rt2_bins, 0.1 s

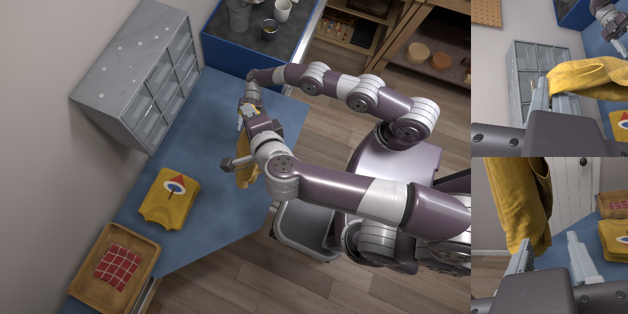R 537 -51 1034, -23 97 -10, 97 24 0, 45. L 497 71 1407, 58 -66 -47, -38 29 -88, 7. Base. Camera 396 359 1957, 14 -30 -94, -91 -42 0

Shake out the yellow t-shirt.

0 128 135 129 130 128 128 132 128 128 128 128 128 128 242 128 128 128
